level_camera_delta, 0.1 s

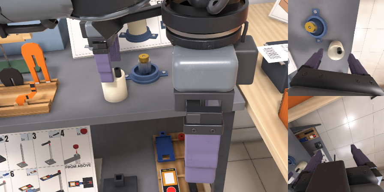R 42 230 227, 0 100 0, -12 0 -99, 94. L -104 324 555, 0 100 0, -10 0 -99, 80. Base. Camera 409, -5 60 80, 100 8 0

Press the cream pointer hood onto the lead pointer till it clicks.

R500500500 L500529500499484500500 B500500500
